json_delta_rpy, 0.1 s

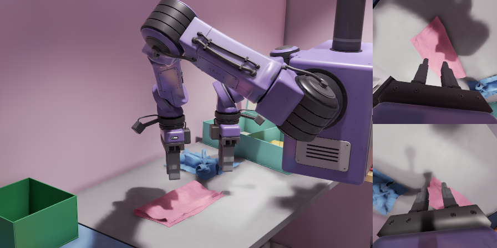R 357 -88 97, 0 0 -100, -60 80 0, 34. L 443 56 107, -5 0 -100, 59 -80 -3, 33. Base. Camera -162 1193 625, 43 -86 -29, -89 -45 2

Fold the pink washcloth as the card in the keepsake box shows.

{"right": {"position": {"x": 0.7, "y": -0.4, "z": -1.8}, "rotation": {"roll": 0.0, "pitch": 0.0, "yaw": -3.6}}, "left": {"position": {"x": 4.6, "y": -10.2, "z": -2.4}, "rotation": {"roll": -0.3, "pitch": 0.6, "yaw": -3.7}}}
